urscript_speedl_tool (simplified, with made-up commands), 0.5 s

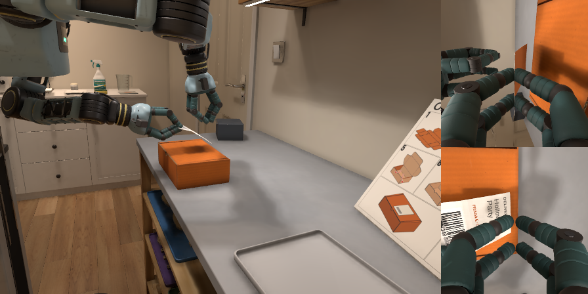R -38 169 878, 19 98 8, 90 -21 39, 1, tips 19 -8 129, 19 9 128, -19 9 129, -19 -7 128. L -123 187 843, 89 26 39, -24 97 -10, 0, tips 18 5 129, 19 -5 130, -19 -5 130, -19 5 130. Base. Camera 335, 1 28 96, 100 -3 0

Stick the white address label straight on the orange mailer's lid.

right: speedl(in_tool([-0.001, -0.002, 0.005, 0.00, 0.00, 0.00]), a=5)
right: rq_move(255)
right: set_thumb([0.000, 0.007, -0.002])
right: set_index([0.000, -0.011, -0.003])
right: set_middle([0.000, -0.010, -0.004])
right: set_ring([0.000, 0.011, -0.004])
left: speedl(in_tool([0.001, 0.001, 0.000, 0.00, 0.00, 0.00]), a=5)
left: rq_move(255)
left: set_thumb([0.000, 0.000, 0.000])
left: set_index([0.000, 0.000, 0.000])
left: set_middle([0.000, 0.000, 0.000])
left: set_ring([0.000, 0.000, 0.000])
set_base([0.000, 0.000, 0.000])
